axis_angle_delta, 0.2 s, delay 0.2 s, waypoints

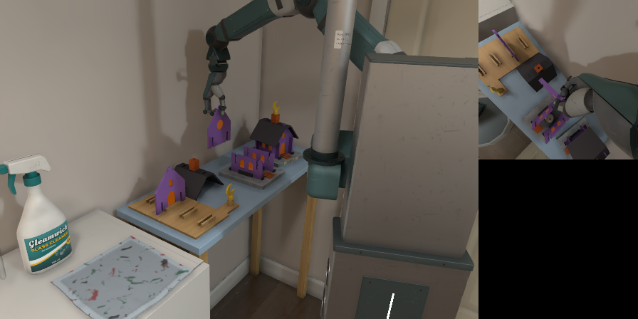R 335 489 229, -16 -60 -79, 20 76 -62, 0, tips 19 60 116, 23 69 94, 5 70 101. Base. Camera -836 202 582, 90 18 -40, 21 -98 2

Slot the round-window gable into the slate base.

position: 7.3 -5.6 -1.0; rotation: 0.59 -0.49 -0.64 1.3; thumb: 0.1 1.1 -0.8; index: 0.0 -0.1 0.1; middle: 0.0 -0.2 0.1
base: 0.0 0.0 0.0
